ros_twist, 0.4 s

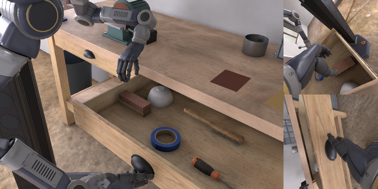R 295 -173 60, 40 91 11, 64 -19 -74, 0, tips 64 96 80, 23 81 105, 4 84 111, -13 79 106, -32 68 91. L 272 209 158, 9 -11 -99, 74 67 0, 61, tips 15 -8 125, 20 -85 126, 4 -84 126, -13 -85 122, -28 -87 109. Camera 297 -788 716, 2 84 -55, 100 -2 1

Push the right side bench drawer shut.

right_twist: {linear: {x: 0.000, y: 0.000, z: 0.000}, angular: {x: 0.00, y: 0.00, z: 0.00}}
right_gripper: {position: 0.000}
right_thumb: {thumb_x: 0.000, thumb_y: 0.000, thumb_z: 0.000}
right_index: {index_x: 0.000, index_y: 0.000, index_z: 0.000}
right_middle: {middle_x: 0.000, middle_y: 0.000, middle_z: 0.000}
right_ring: {ring_x: 0.000, ring_y: 0.000, ring_z: 0.000}
right_little: {little_x: 0.000, little_y: 0.000, little_z: 0.000}
left_twist: {linear: {x: 0.000, y: 0.001, z: 0.036}, angular: {x: 0.00, y: 0.00, z: 0.00}}
left_gripper: {position: 0.062}
left_thumb: {thumb_x: 0.000, thumb_y: 0.000, thumb_z: 0.000}
left_index: {index_x: 0.000, index_y: 0.000, index_z: 0.000}
left_middle: {middle_x: 0.000, middle_y: 0.000, middle_z: 0.000}
left_ring: {ring_x: 0.000, ring_y: 0.000, ring_z: 0.000}
left_little: {little_x: 0.000, little_y: 0.000, little_z: 0.000}
